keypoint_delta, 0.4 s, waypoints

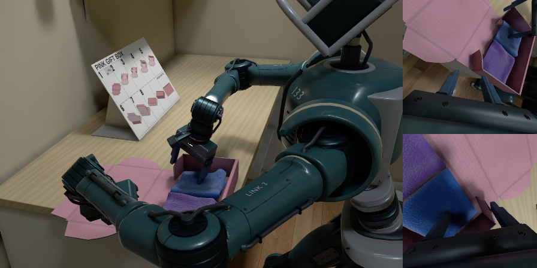R -53 594 987, -27 94 20, -76 -34 56, 91. L -176 558 732, 21 82 54, 96 -28 6, 50. Base. Camera 1441, -1 44 90, 100 2 0

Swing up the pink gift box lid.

R509511488482502507489481518 L474546480532435537530480534
